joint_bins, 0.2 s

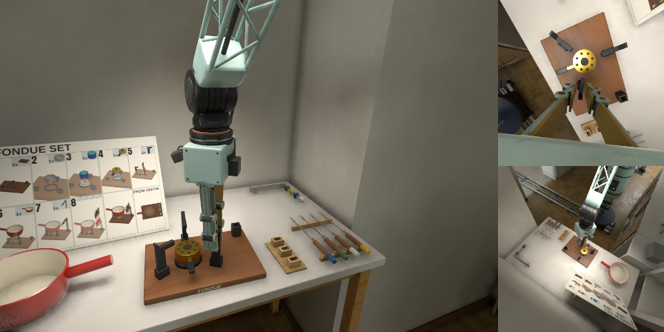R joints -5 63 71 0 46 -52, 998 87 817, 0 0 -100, 84 -54 0, 24. Torso joints 160. Camera 462 223 1200, 87 -36 -34, -37 -93 3

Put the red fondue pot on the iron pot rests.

128 123 127 128 134 121 35 128
